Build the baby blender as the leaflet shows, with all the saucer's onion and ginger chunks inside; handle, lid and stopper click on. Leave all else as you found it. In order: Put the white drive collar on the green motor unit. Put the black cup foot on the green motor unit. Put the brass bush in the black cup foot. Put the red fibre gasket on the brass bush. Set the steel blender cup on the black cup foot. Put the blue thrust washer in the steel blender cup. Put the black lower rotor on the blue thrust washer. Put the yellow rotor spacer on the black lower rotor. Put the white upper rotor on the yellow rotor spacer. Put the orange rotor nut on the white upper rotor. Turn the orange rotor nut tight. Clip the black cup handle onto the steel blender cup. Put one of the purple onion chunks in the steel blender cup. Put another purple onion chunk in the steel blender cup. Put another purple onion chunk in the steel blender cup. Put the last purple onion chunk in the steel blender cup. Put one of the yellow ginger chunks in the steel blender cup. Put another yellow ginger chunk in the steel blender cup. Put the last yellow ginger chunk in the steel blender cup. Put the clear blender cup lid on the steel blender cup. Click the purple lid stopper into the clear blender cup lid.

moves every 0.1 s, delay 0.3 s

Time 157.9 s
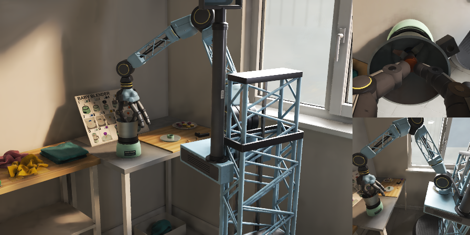C516 R435648766500600500592500461004t500486676i530602673m500513678r470600674e533521747

R500502499500535500500r500505497
R500503499500543500500i500503498
R501502499501547500500
R501502500501549500500
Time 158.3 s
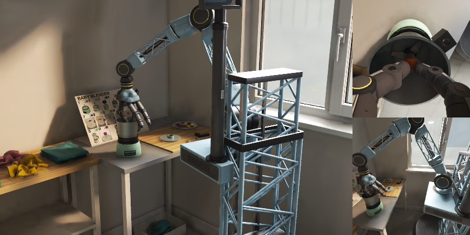C516 R435649765500600500571500429004t500486676i530612667m500513678r470612667e531519744

R501502500500549500500
R501502500500547500500
R501502500500546500500
R501502500500546500500
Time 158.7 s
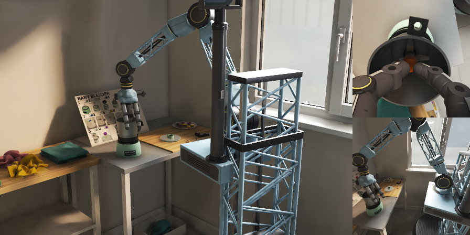C516 R435649765500600500508500400004t500486676i530613666m500513678r470613667e528517737

R501502500500547499500
R501502500500547499500
R501502500501546499500
R501502500501546500500
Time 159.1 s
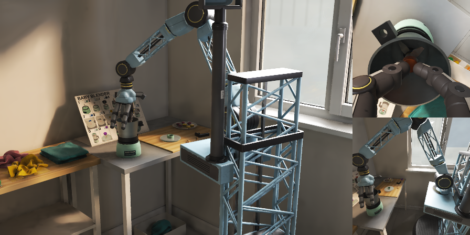C516 R434649765500600499444499417004t500486676i530613666m500513678r470613667e525516731

R501502500500546500500
R501503501500546499500
R501503501500546499500
R501502501500547499500
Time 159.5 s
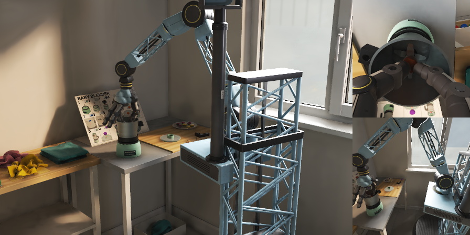C516 R434649765499600500405499470004t500487676i530613666m500514678r470613667e522515726

R501502501500547499500
R501503501500546499500
R501503500501546500500
R502503500501546500500
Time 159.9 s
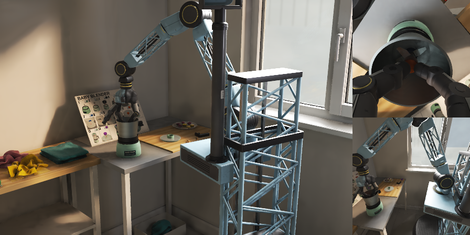C516 R434649765500600500404500529004t500487676i530613666m500514678r470613667e519515722

R502503501500546499500
R501503501499547499500
R502503501500547499500
R502503500500545500500
